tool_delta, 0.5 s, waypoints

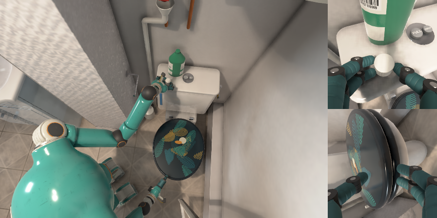R 2 1372 -8, 50 55 66, -33 83 -44, 46, tips 0 -32 146, 12 31 147, -12 31 146. L 15 1026 524, 37 70 61, 85 0 -52, 27, tips 0 25 146, 12 -20 147, -12 -17 146. Camera 1823, 0 94 33, 100 0 0

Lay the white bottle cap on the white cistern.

R500500500500500499499t500500500i500500500m500499500 L500500500500500500517t500506500i500490500m500489500
